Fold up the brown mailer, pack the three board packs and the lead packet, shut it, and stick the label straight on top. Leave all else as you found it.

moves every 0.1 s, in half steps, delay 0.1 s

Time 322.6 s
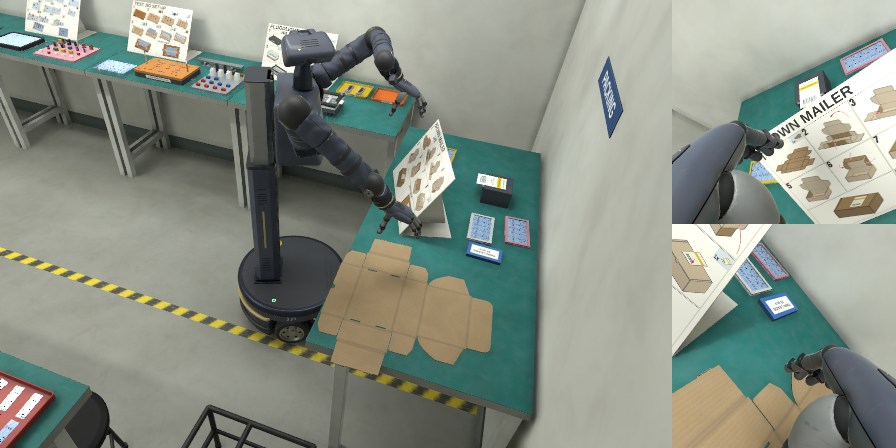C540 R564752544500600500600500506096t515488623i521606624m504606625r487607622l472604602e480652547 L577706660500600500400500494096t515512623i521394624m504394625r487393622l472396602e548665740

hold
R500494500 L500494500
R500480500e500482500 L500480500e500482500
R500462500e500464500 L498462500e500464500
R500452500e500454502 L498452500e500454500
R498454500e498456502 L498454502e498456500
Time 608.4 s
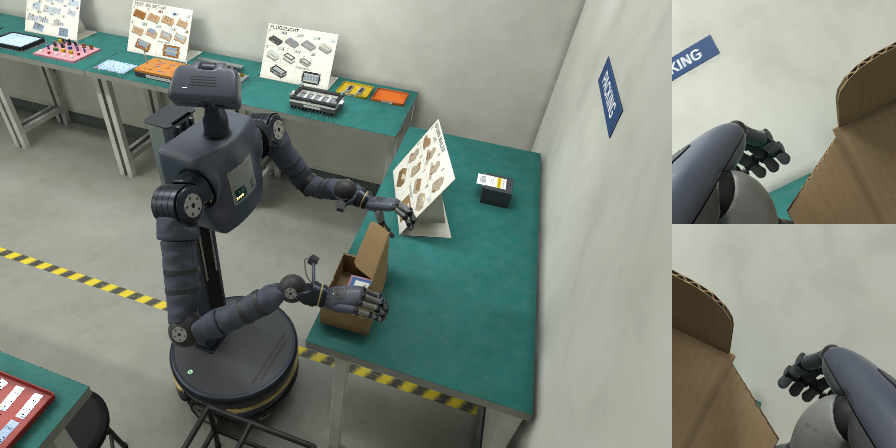C540 R537743453573568494565428474057t515511624i521583625m504583625r487583621l472585609e415764451 L563743537563568463432571516056t515489625i521417625m504417625r487417621l473414609e482768621

R472504498482528484500 L480504518506470476500e432532461
R480504498486522488500 L484502512504476482500e450522471
R490502498492512496500 L492502504502488490500
hold
hold
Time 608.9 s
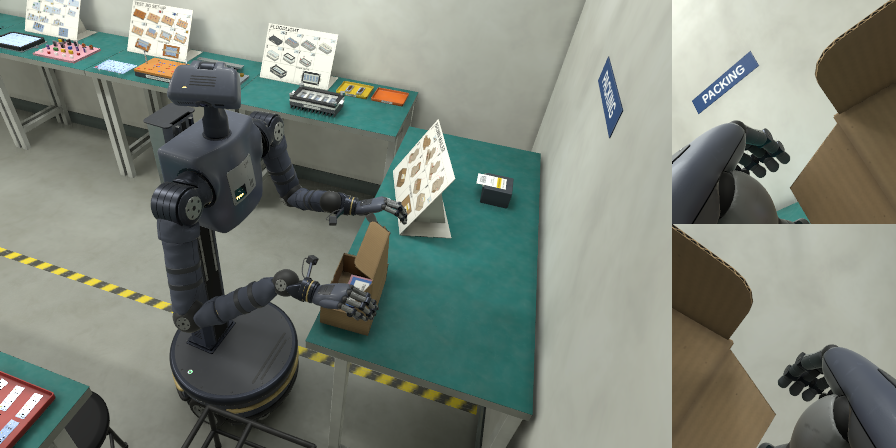C540 R532743452576560476554421472058t515511624i521583625m504583625r487584621l472585609e412772466 L560744540576560476440580508057t515489625i521417625m504417625r487417621l473414609e472773615

R502502500500500500500
hold
hold
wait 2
R502500500 L502500500
hold
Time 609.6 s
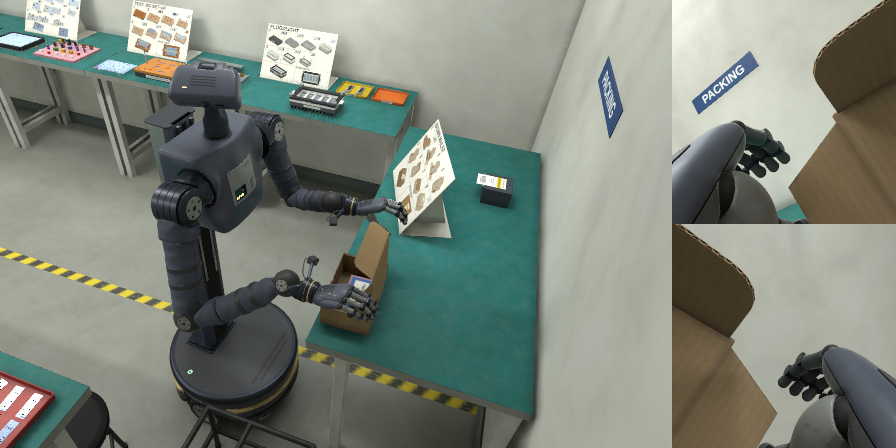C540 R533744452576560476554421472058t515511624i521583625m504583625r487584621l472585609e412772467 L560744540576560476440580508057t515489625i521417625m504417625r487417621l473414609e472773615

hold
hold
R498500518500498498500 L486500492
R494502534 L470502484500498498500
R486502540 L462502480
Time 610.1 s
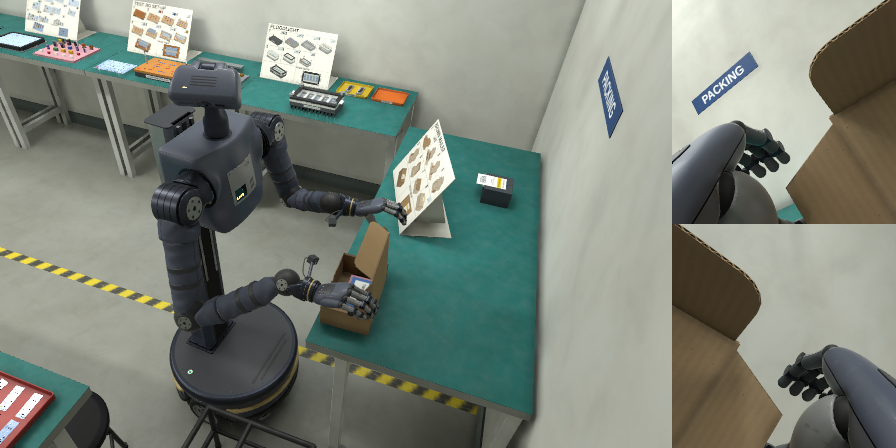C540 R533744454577560476554420472058t515511624i521583625m504583625r487584621l472585609e412772467 L559744539576560476440580508057t515489625i521417625m504417625r487417621l473414609e471773614

R484500540 L462502478
R488502542t502499500 L466502474t502501500
R492502538t503499500 L472502472e498504484
R496502524 L482502480t504501500e508500494
Rt503499500
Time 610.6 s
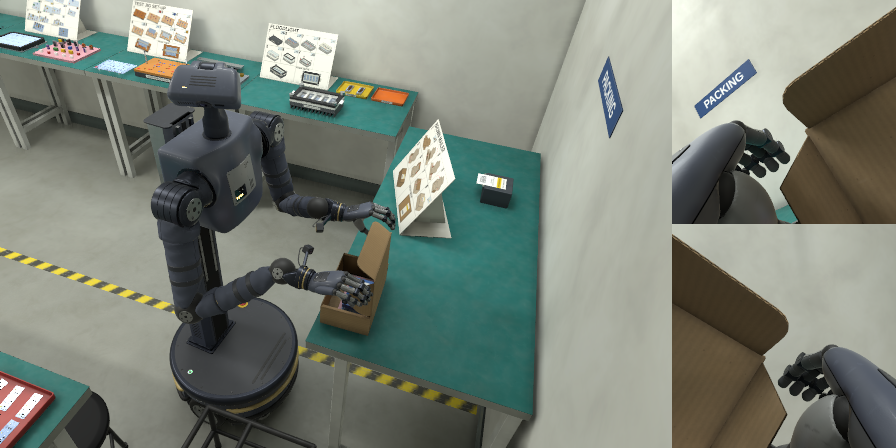C540 R529744465577560476554420473057t514511624i521583625m504583625r487584621l472585609e409775477 L549744533577559477441580507058t513490624i521417625m504417625r487417621l473414609e466775609

Lt505501500
Rt503499500
hold
L502500498t504500500
R502500500 L502500496500502502500
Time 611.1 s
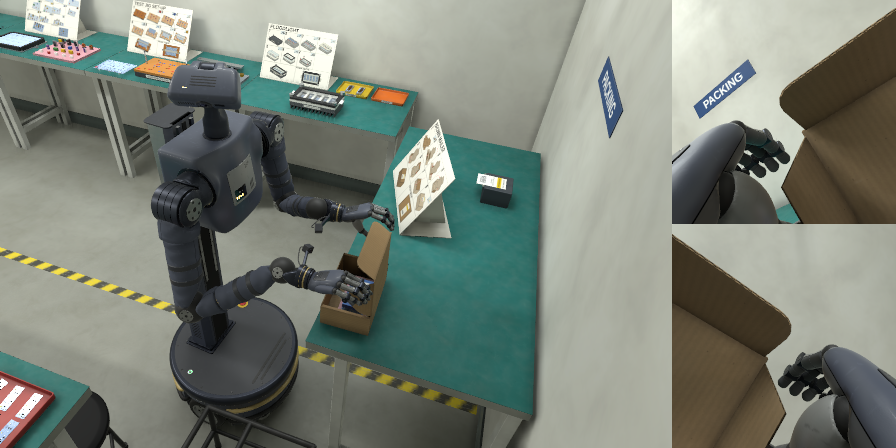C540 R529744465577560476554420473057t515511624i521583625m504583625r487584621l472585609e409775477 L549744532577560477440580507058t515490624i521417625m504417625r487417621l473414609e466775609

R506502502506492510500 L504504494500508512500
R512506504514482520500i500499500m500499500r500499500 L508506490498516524500t502498500i500501500m500501500l500501500
R514506504518478524500 L508508488500520530500t501498500
R512508506518478524500t501501500m501500500l500499500e525466418 L506506486500522530500t500498500r500501500
R512506506516478524500i500499500m500499500r500499500e525462426 L506506488500522528500
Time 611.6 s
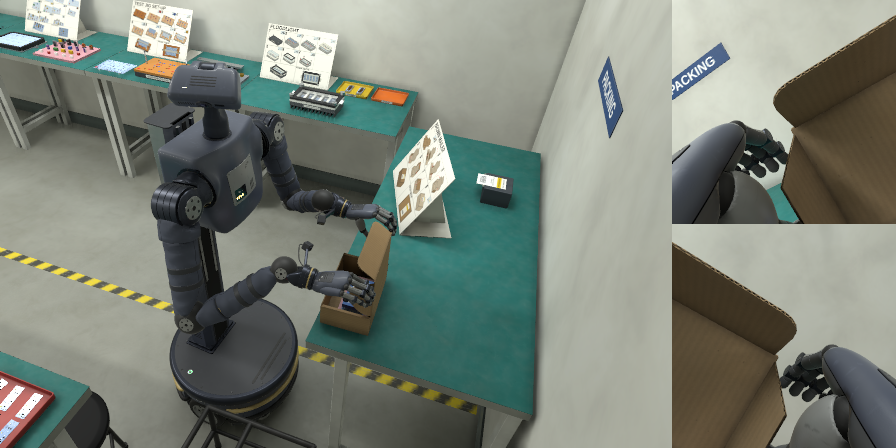C540 R531746466569572492568432473057t515510624i521583625m504582625r487583621l472585609e413771465 L550746530562572468429568516056t515489624i521417625m504418625r487417621l473415609e473773610

R512506506516478524500e527462436 L506506490500520528500
R512506506518478522500t501501501e527464442 L508506490498520530500
R512508506520478520500 L506508488496524528500t502499501
R512508504520476518500 L506508488494526526500
R510508506522474516500t502500500m500501500 L504508490492524526500t503500501
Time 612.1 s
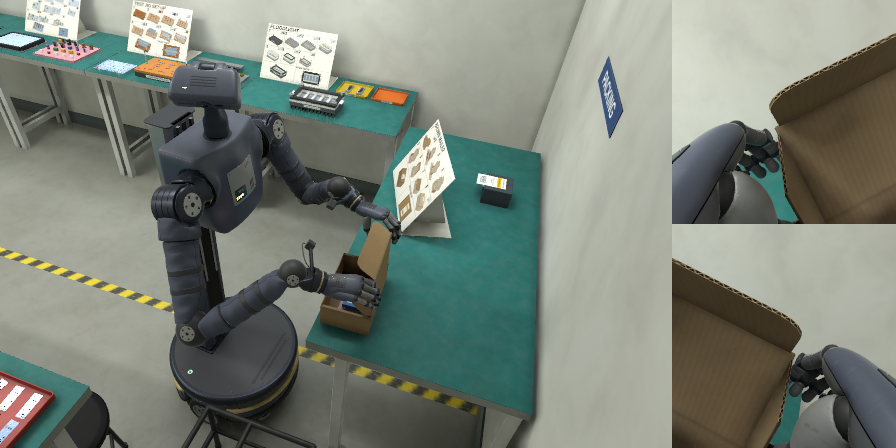C540 R534748469550584520587453482055t514512625i521582625m504582625r487583621l472584609e421759445 L551749526530584455418547533055t514488625i521418625m504418625r487417621l473415609e488767615

R510508506522474516500 L504508490492524524500
R510508506522474514500t502499500i500501500r500501500l500501500 L504508488492526524500t503501500m500499500r500499500l500499500
R510506508522474510500t503499500 L504508486490528522500
R510506510520472506500t503499500m500501500l501501500 L502506486486528518500t502501500i500499500
R510506512520470504500t503499500i500501500r500501500 L500506488486530516500t502501500m500499500
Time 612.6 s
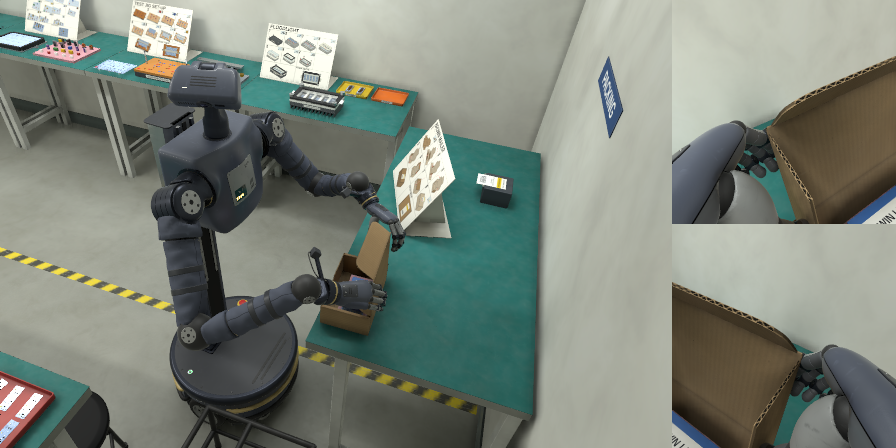C540 R535750472531583547594466497057t515510625i521583625m504583625r487583621l472585609e426752439 L551750523500583444420533550057t515490625i521417625m504417625r487417621l473414609e495762620

R508504512520470502500t502499500i500502500m500502500r500502500l500501500 L500504486484530514500t502501500i500498500m500499500r500499500l500499500
R508502514518470500500t502499500m500501500l500501500 L500504484484530510500t502501500m500499500
R508502514516470496500t502498500i500502500m500502500r500502500l500501500 L498502484484530506500t502502500i500498500m500498500r500497500l500498500
R506500516514470492500t502498500l500501500 L496498486484532502500r500498500
R506496516512468488500t502497500i500502500m500503500r500502500l500503500 L496496486484532498500t502503500i500498500m500497500r500497500
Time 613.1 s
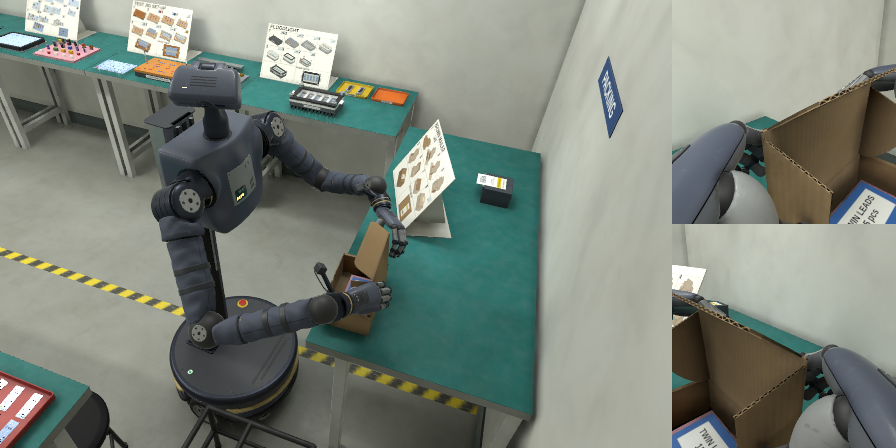C540 R537751476516574566591464519063t515507624i521585625m504585625r487586621l472587609e434751440 L550751519476574437435536567063t515493625i521415625m504415625r487414621l473412609e500758622

R508496514510470488500m500502500l500502500 L498496484484530496500l500499500
R512496512510474490500t502499500 L502496484486526496500r500499500
R520498504506484494500 L514496484492516498500
R530498494t501502500 L528500486t501498500
R536500490t499503500 L536502488t499497500
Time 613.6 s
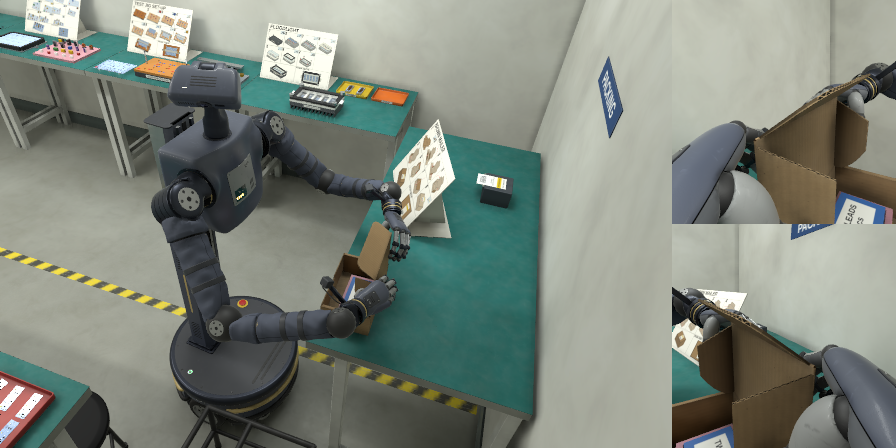C540 R541749478507568573583455534068t518504624i521586625m504587625r487587621l472589609e444749445 L552749515465568436450544574068t518496624i521414625m504413625r487413621l472411609e505756615

R536502490 L534502488t498496500
R524502494t498504500 L522502492
Rt497504500 Lt497495500
Rt497505500
Lt497495500
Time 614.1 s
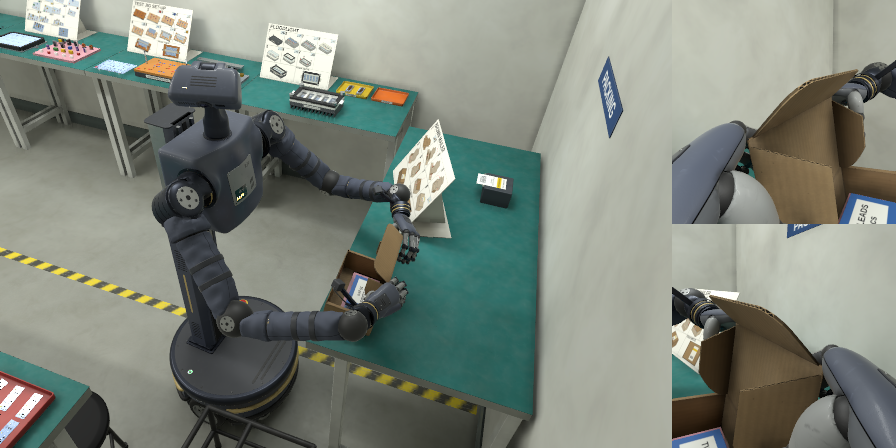C540 R546749476507568573583456533067t516505624i521587625m504587625r487587621l472589609e449747446 L557750513465568436449544574067t516495624i521413625m504413625r487413621l472411609e507755612

Lt497494500
R502502498t498505500
R500502500500500498500 L498500500498500498500i499499500
R486500504498500490500 L486500504496500490500
R474500508494500482500t498505500m500499500 L474500508494498482500t500496500i500501500r500503500l500503500
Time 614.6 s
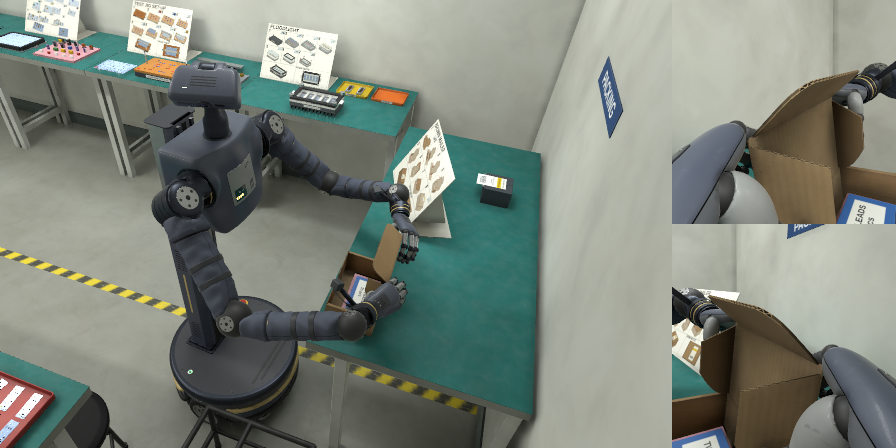C540 R545749477509569572582454534065t515506624i521587625m504587625r487587621l472589609e447748446 L556750514467569435451546574066t515494624i520413625m504413625r487413621l472411609e506756613

R468504510492502484500t498505501i499499500 L466502508496498484500t500493500i500504500m500502500r500506500l500506500
R466506512494502490500t499504500r500497500l500497500 L464506508500496488500t500492500i500505500
R468508512494502492500t501506500i500497500m500499500r500494500l500494500 L466510508500496490500t501491500m500503500r500504500
R470510510492502490500t502507500i500496500 L468512508500496488500t503492500i500504500m500503500r500503500l500502500
R470514508490504484500m500499500 L470514510500496480500i501505500m500503500r500503500l500503500
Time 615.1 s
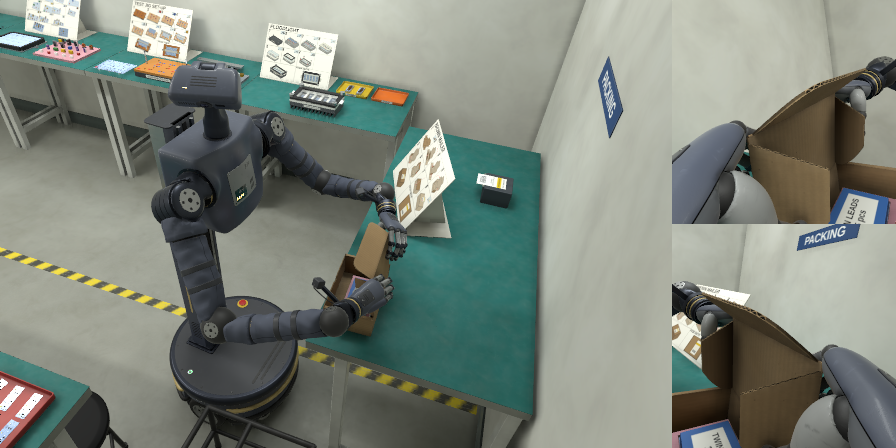C540 R537751479519572567577447536059t513511624i521585625m504586625r487582621l472583609e436754445 L548752516479572434455553572057t513488624i520416625m504416625r487419621l472417609e498760620

R472514506490504478500t502507500i500495500m500497500r500497500l500498500 L472514510498496476500t503494500m500503500r500503500l500503500
R482510504492502484500t502506500l500498500 L480510506498498484500t502494500i500506500m500503500r500503500l500503500
R494504502t501507500i500494500m500496500r500497500l500497500 Lt501496500
R500502502500500500500t501504500 L500502498500500500500t501498500i500505500
Rt500502500r500498500l500498500 L500502498500500500500t501499500i500504500
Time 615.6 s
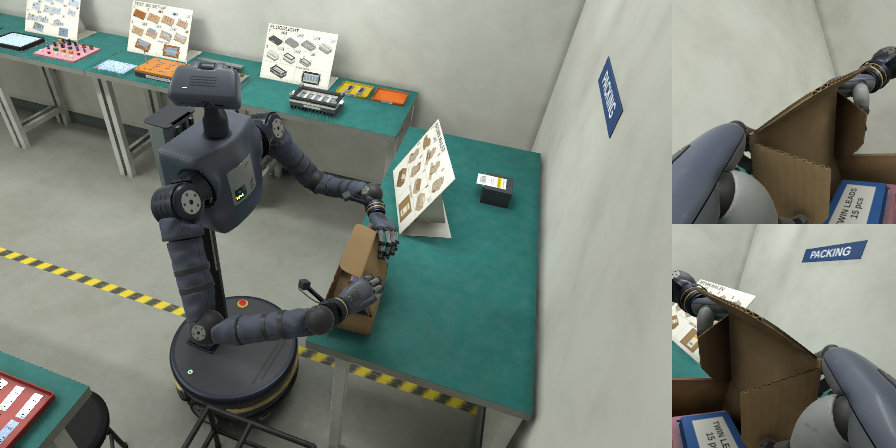C540 R533753479528573562572441537052t514515625i520583625m504581625r487578621l472580609e430757446 L544753517489573432460559570052t515486624i521417625m504420625r487423622l472421609e493762623

R500500500i501496500r500498500 Lt501500500i500503500m500499500
R498502500500500498500t500501500i501497500r500499500 L498502500500500498500t499500500i500502500
R490508502500500490500t500501500i500499500r500501500 L488510506494494490500t500499500i500501500m500499500
R480514504498500480500t501500500i499501500m500501500r500502500l500502500 L476516512490490482500t500501500i500499500r500499500l500499500
R476518506492502474500t500499500r500502500 L470518512492492476500
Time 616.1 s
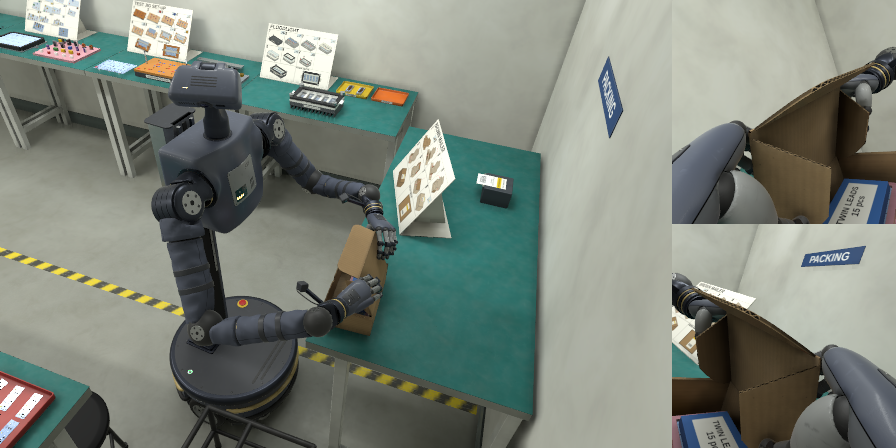C540 R532754480532572562569437537053t514515625i521584625m504581625r487577621l472579609e428759447 L543755518495572430461563567054t515487624i520416625m504419625r487423622l472421609e491763624

R474522506486504474500t500501500r500501500l500501500 L472520510498494472500t501500500
R474526506484506476500t500501500 L474524510500494470500
R474526504486504480500i500498500m500499500 L474522516502496476500t501495500m500501500l500499500
R482516504492502488500t501501500i501497500 L478498544502496498500t502487499i500507500m500504499
Ri501496500 L485470568504492520500t502479497i500513500m500506499
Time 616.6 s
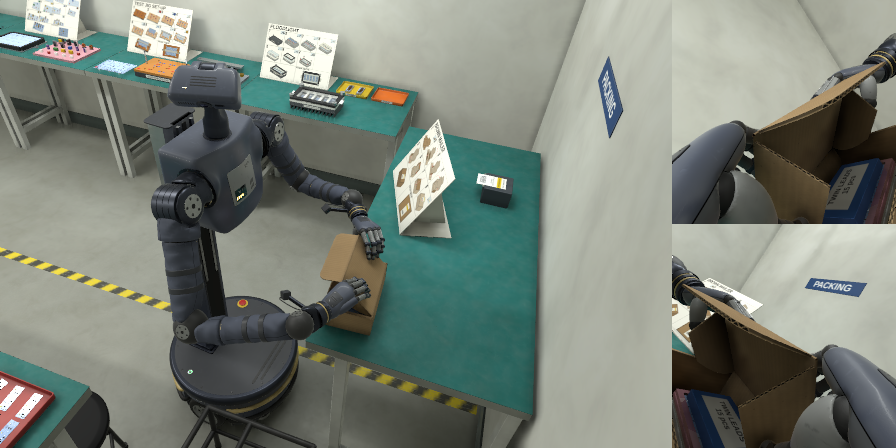C540 R526760480550569552555428543055t513514625i520587625m504581625r487579621l472581609e415765453 L536759524514570430471570565051t515484624i520414625m504420625r487422622l472420609e477765633

Rt502502500i500495500 L487458554512486522500t501485498i500509500m500504499
Ri500495500 L488460526520478514500t500498500i500503500m500501500
Ri500495500 L490462512524474510500t499507501i500497500m500498500
L490460510524474508500t499510502m500499501l500501500
Ri500494500 L490460512524474508500t500515501i500492500m500494501r500494500l500496500
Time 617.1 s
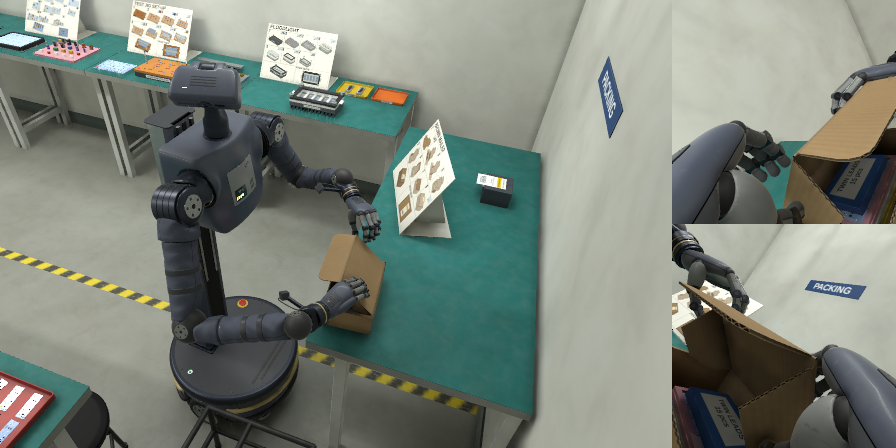C540 R526760480550569552555428543055t514514625i520586625m504581625r487579621l472581609e415765453 L533750533514581443450555567039t515475623i520420626m504423625r487422622l472420609e476765635

Rt502503500 L490464508524474510500i501496500
Ri500493500 L490474488526476514500t500508500i501500500m500495500l500496500
L486486462528480516500t500504500i500502500r500498500l500497500
Ri501493500 L485492448528484518500i500501500
L485494444528484520500
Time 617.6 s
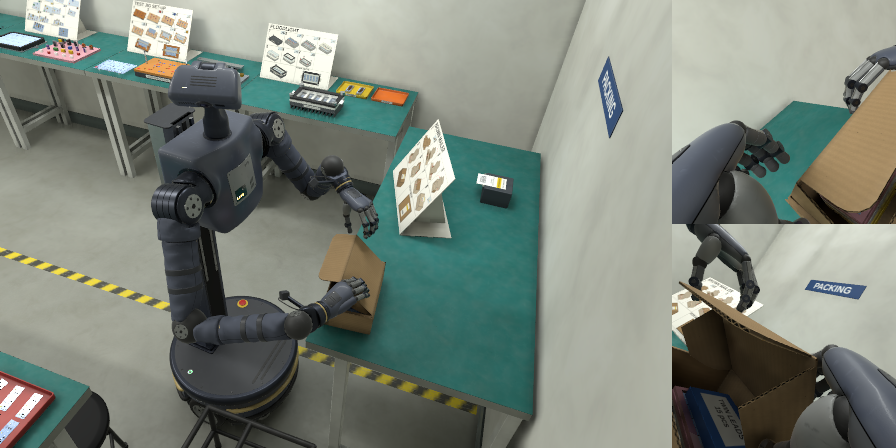C540 R526760480550569552555428543054t514514625i520585625m504581625r487579621l472581609e415765453 L530743530514594467431532564057t515489624i521416626m504417625r487416622l472414609e490765617

L485494442528486520500
Ri500492500 L483494442528486520500e555456395
L483492438528486520500e563440413
L483494434526486518500t507494501e593400447
L485496436526484518500t508488501i500504500m500501500e604372467
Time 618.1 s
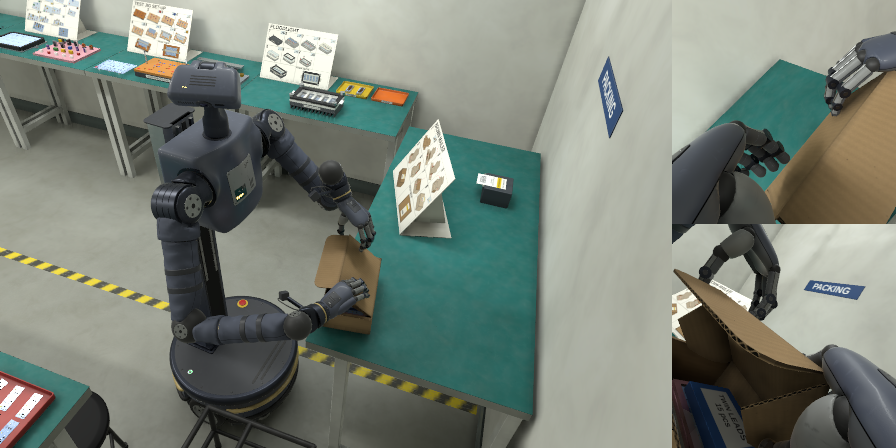C540 R525760480550569553555428542051t514515625i520581625m504581625r487579621l472581609e415765453 L524741514496600496418499557066t508497623i521416626m504417625r487416622l472414609e513749587

Ri501497500 L491498446526484520500t508480500i500508499m500503499e580376467
Ri501498500 L494500464514488514500t510473499i500510499m500505499e540424472
L498502478504494506500t515475500
Lt516495503i500492501m500496501
Ri502497501 Lt519496504
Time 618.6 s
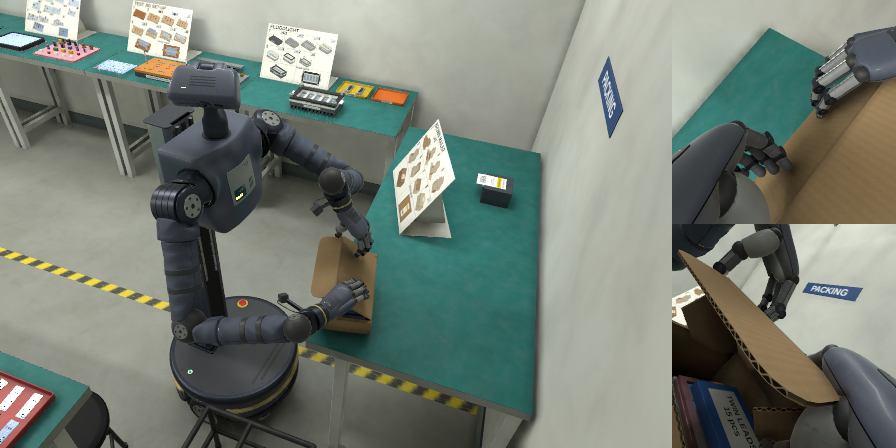C540 R525759479550568554554427542052t515515625i520582625m504581625r487579621l472581609e416765453 L522740509488599508415485550056t497493621i521424625m504420625r487416622l472414609e525732583

Ri502498501 Lt522494503i500492500
Rt500502500 Lt525489503
Ri502498500 Lt527486503
R504506514494502502500 Lt529485502
Lt531483501
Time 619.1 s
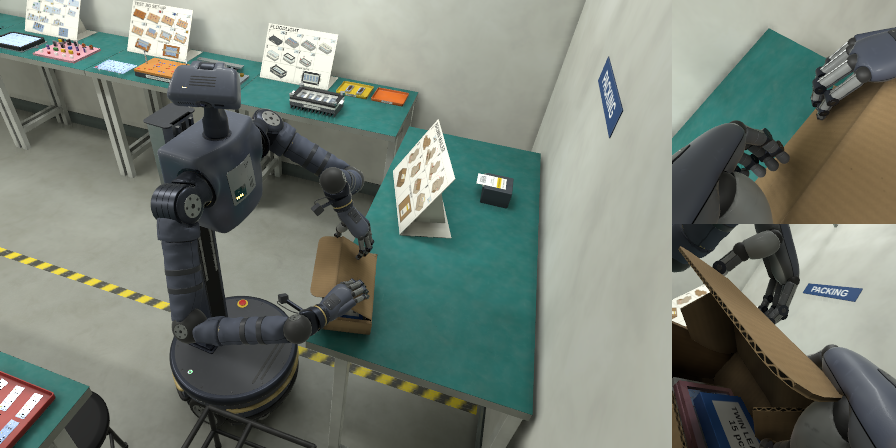C540 R525759478550568554553427542052t515515625i521583626m504581625r487579621l472581609e416765453 L522740509487599508415485551067t502498622i521416625m504416626r487416622l472414609e525732584

Lt532480501
Lt531479500
Ri501498499 Lt530477499
Lt529475499
L500510488496494500500t529474498
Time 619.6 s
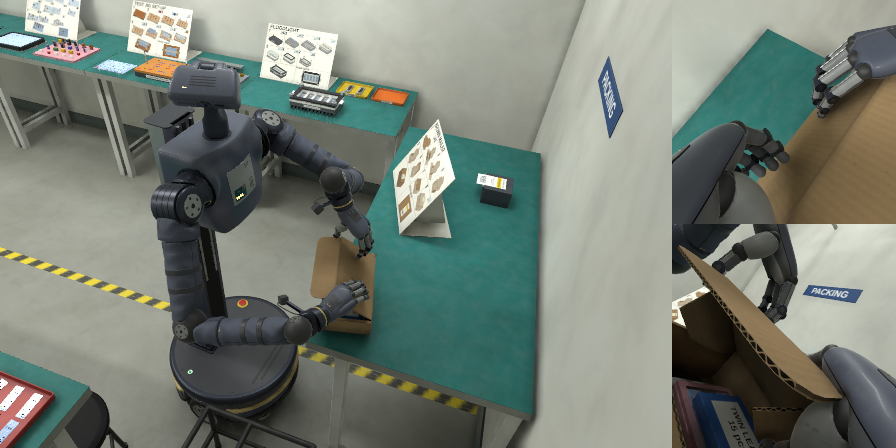C540 R525759478550567555553426542052t515515625i521583625m504581625r487579621l472581609e416765453 L522740509487599508416485551066t508497623i521416625m504416626r487416622l472414609e525732584

Ri500498500 L502518502490494500500t528473498e502504528
R504506520 L504528516486494502500t528472497e507502558
L506534522482494502500t525472497e503504568
Ri500499501 L504534522482496502500t521474496e497510570
L502530518484496502500t517479497e491514564
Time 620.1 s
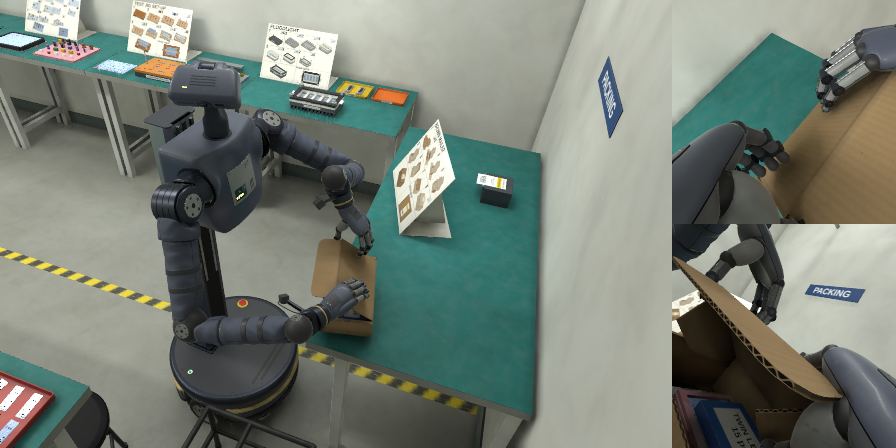C540 R526760480549568555553427543052t514515625i521582625m504581625r487579621l472581609e416765453 L523746515487599495415491553052t523483624i521416625m504416626r487416622l472414609e525733600

L500528518486496502500t514485497
Ri500501500 L500524518488496502500t509491499
Ri500499500 L500518518490498502500t505497500
L500514520494498502500t501501501
Rt502503500 L500510518t498505501
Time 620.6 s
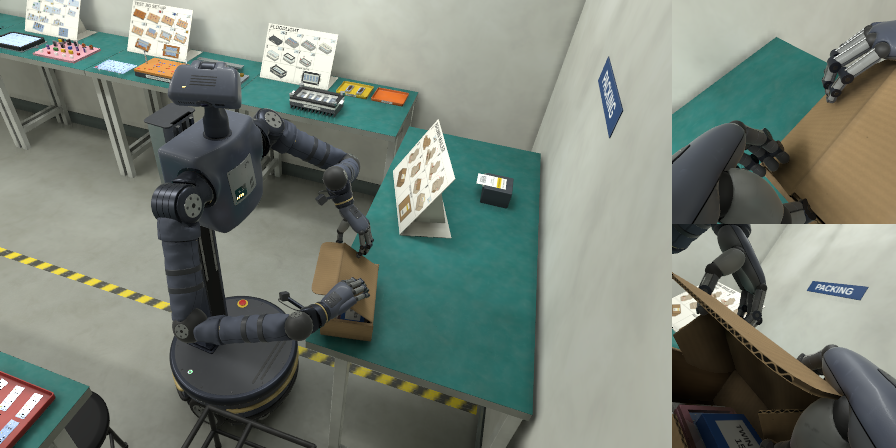C540 R526760481549569553554428544052t514514625i521582626m504581625r487579621l472581609e416765453 L524751520485598485415495552043t532474623i521416625m504416626r487416622l472414609e522736613

L500504510t494511501
L500500502498500500500t493514501
L500500500t486511500
hold
R500500500
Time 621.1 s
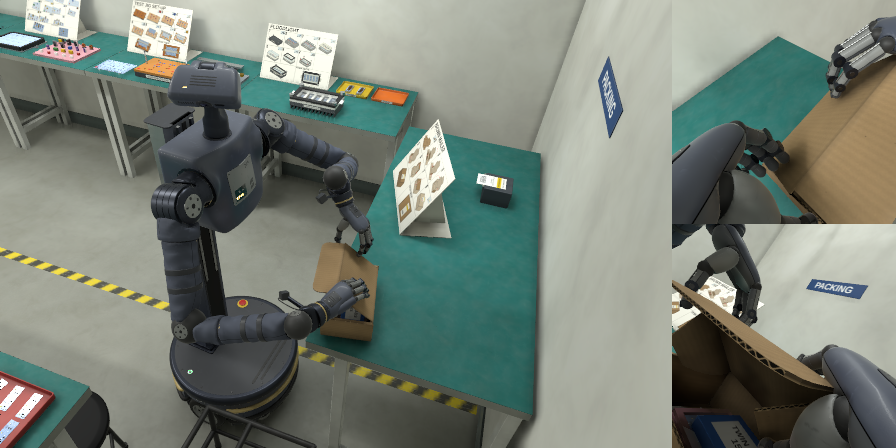C540 R526760480550570552555429543051t515515625i521581626m504581625r487579621l472581609e415765453 L524751522485598484415496552058t518489624i521416625m504416626r487416622l472414609e521737615

Rt500502500 Lt497502500i500499500r500499500l500499500
R496500484 L500480498510504502500m500499500r500498500
R490498462 L500452496524510502500
R490498462t499501499 L492448468528514502500t500502500i500498500m500497500r500497500l501499500e547430418
R496500478 L479466430526512502500t500501500m500499500r500499500e545416400
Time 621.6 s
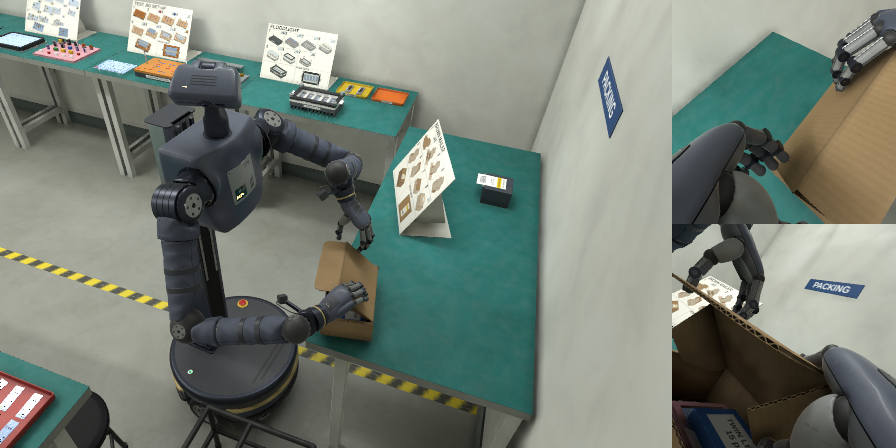C540 R524760475550570552555428543051t515515625i521583626m504581625r487579621l472581609e414764451 L523744519483599498418487556062t515492624i521415625m504414626r487414622l472412609e527729605

R498500492i500498499 L473482410522510502500t500503500i500497500m500497500r500497500l500497500e533408392
L471490406518508500500e515424392
Ri499496499 L475512436506506492500i500498500e501472434
R500500500 L480538478488502480500t501500500i500501500m500501500r500501500
Rt500500501i500495500 L488540504478500474500i500501500m500501500r500501500l500499500
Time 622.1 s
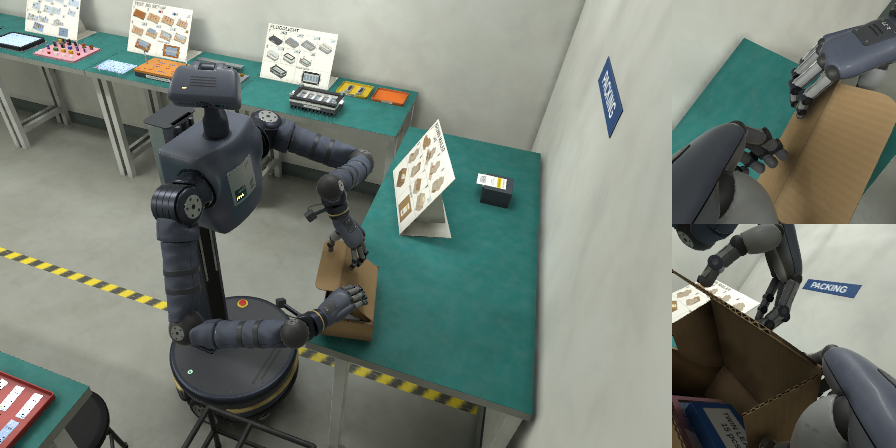C540 R524760473550569552555428543051t514515624i520583625m504581625r487579621l472581609e414764450 L517745501490599509421487559068t515495624i521412625m504412625r487411622l473411609e531716585

Ri500496500 L494526508476500472500t500498500i500502500r500502500
Ri500499501 L496516504478500472500t500495500i500503500m500501500r500506500l500505500
Ri500501500 L496514502478500472500t500491500i500505500m500502499r500501500l500504500
Rt500503500i500502500 L498512502484500480500t500490500m500503499l500498500
L500506502492500490500t501492500i500504500m500503500r500505500l500503500
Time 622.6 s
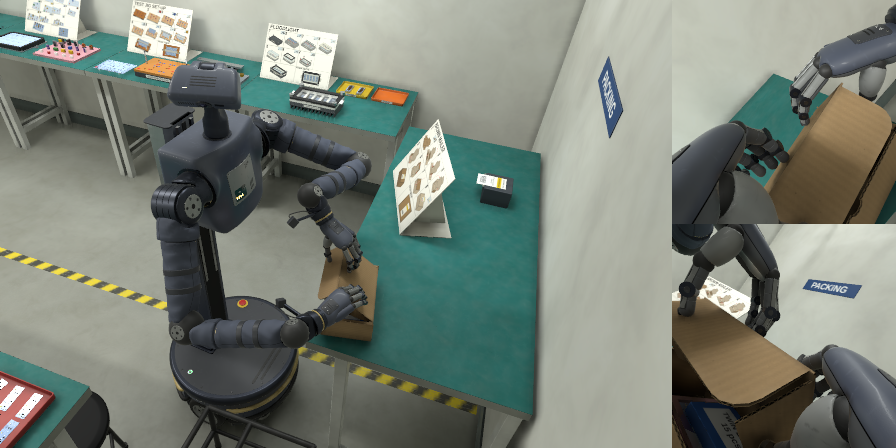C540 R524760474550569552555428543052t514514625i520580625m504581625r487579621l472581609e414764450 L516749502513599491421516559061t515491624i521415625m504414625r487415622l473415609e530721590

Rt501503500 Lt500495500r500507500l500506500
Lt500497500m500502500
Rm500501500 Lt500498500m500501500r500503500l500502500
R504500504502500500500t501498499i500504500m500504500r500504500l500504500 Li500502500l500501500
R508502506t501501499i500501500m500501500r500501500l500501500 Lt500499500
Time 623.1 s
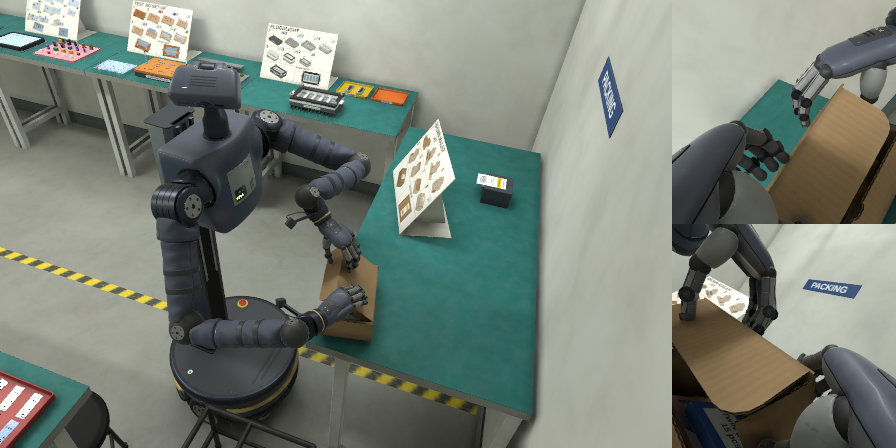C540 R524760474550569552555428543053t514514625i520582625m504582625r487580621l472582609e415764451 L516750502515598489421519559057t515489624i521416625m504417625r487422622l473420609e530722591

R510504508502500500500t501492499i500507500m500507500r500510500l500509499
R512504508t501496500i501500500m500501500r500503500l501505500
R512504508502500502500t501488500i501507500m500508500r500510500l500509498 Lt500499500i500501500
R512504508t501495500i501500500m500501500r500501500l500501500
R512504508502502500500t501488499i500508500m500508500r500508500l500506498
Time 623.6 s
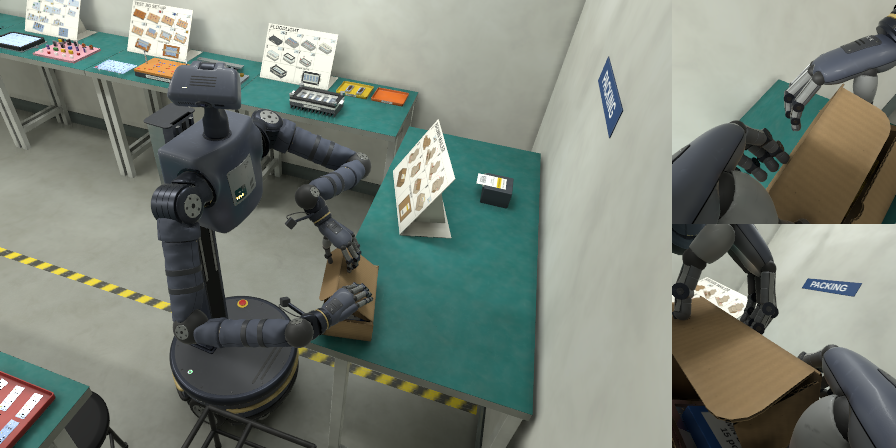C540 R527761476549569553555428542072t515502624i521588625m504589625r487589622l472591608e417764452 L516750502515598489421519559058t515490624i521416625m504417625r487422622l472420609e530722591

R510504506504502500500t501494499i500502500m500502500r500502500l500501500
R508508506t501489499i500510500m500509500r500510500l500508497
R508508506t501495500i500505500m500502500r500503500l500502499
R510510506t501494500i500509500m500509500r500509500l500507496
R510510504502500500500t500496499i500505500m500508500r500508500l500506497
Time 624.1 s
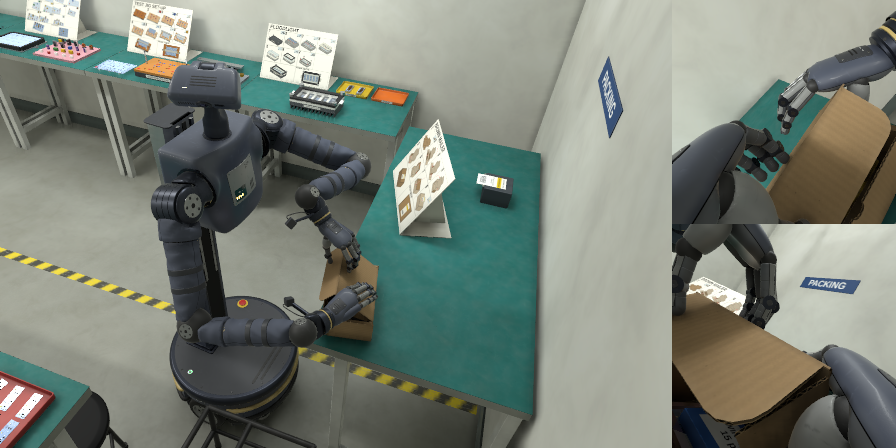C540 R530763478550568554556427540094t516489623i521599626m504597625r487598622l472598606e419765454 L516750502515598489421519559058t515490624i521416625m504417625r487422622l472420609e530722591

R506508508506502500500t500498499i500505499
R504508514512506496500t499499499
R504506518518508494500t501500500
R502506520518508492500t501500500
R502506518512506494500t502501500 Lt500502500i500497500m500497500r500491500l500494500
